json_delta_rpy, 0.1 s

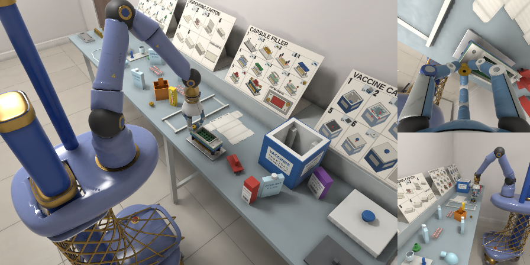R 414 8 93, 1 0 -100, 12 -99 0, 18, tips 0 -15 145, 16 8 146, -15 10 146. Base. Camera -102 -710 906, 44 57 -69, 79 -61 0

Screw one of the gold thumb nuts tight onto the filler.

{"arm": {"rotation": {"roll": 0.5, "pitch": 0.0, "yaw": -11.8}, "grip": 0.02, "index": {"index_x": -1.5, "index_y": -0.2, "index_z": -1.3}, "middle": {"middle_x": 0.5, "middle_y": -0.4, "middle_z": -1.0}}}
